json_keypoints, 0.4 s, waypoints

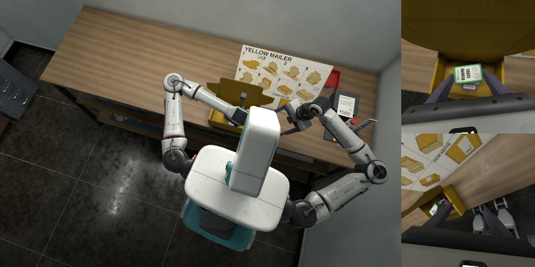R 428 -81 941, -4 37 -93, -57 -77 -28, 95. L 429 124 897, 45 17 -87, 35 -94 -1, 87. Base. Camera -98 35 2035, 29 17 -94, 40 -91 -4
{"right": {"points": [433.0, -126.1, 1052.1, 460.4, -37.2, 957.1, 394.8, -125.3, 924.7]}, "left": {"points": [374.2, 103.2, 1001.9, 447.2, 73.6, 896.6, 409.9, 174.3, 897.2]}, "base": [0.0, 0.0, 0.000]}

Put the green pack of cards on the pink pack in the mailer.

{"right": {"points": [479.2, -158.3, 1042.8, 515.0, -66.1, 955.7, 431.9, -128.8, 923.4]}, "left": {"points": [375.7, 101.2, 959.8, 448.3, 72.1, 854.9, 412.0, 170.1, 854.7]}, "base": [0.2, 0.0, 0.000]}
